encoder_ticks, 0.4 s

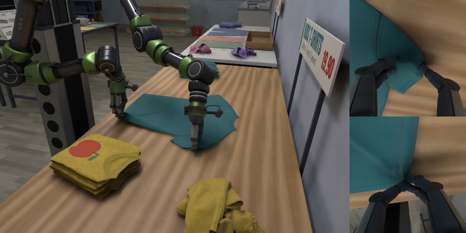R joints -14 -34 137 34 -93 109, 241 -131 42, 0 -9 -100, -1 -100 9, 0, tips 0 -7 144, 12 5 146, -12 4 145. L joints -37 42 44 33 -61 122, 576 -224 18, 0 0 -100, 8 -100 0, 45, tips 0 31 146, 12 -31 147, -12 -31 147. Torso joints 618. Base. Camera 716 -988 504, -24 86 -45, 96 28 0
1888,1662,3611,2432,992,3291,0,0,-7,144,12,5,146,-12,4,145,1623,2521,2551,2427,1354,3434,45,0,31,146,12,-31,147,-12,-31,147,618,0,0,2048

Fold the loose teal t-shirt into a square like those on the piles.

1889,1663,3611,2432,991,3291,0,0,23,124,12,-20,132,-12,-20,131,1629,2508,2569,2426,1345,3433,30,0,23,146,12,-25,147,-12,-24,147,618,0,0,2048
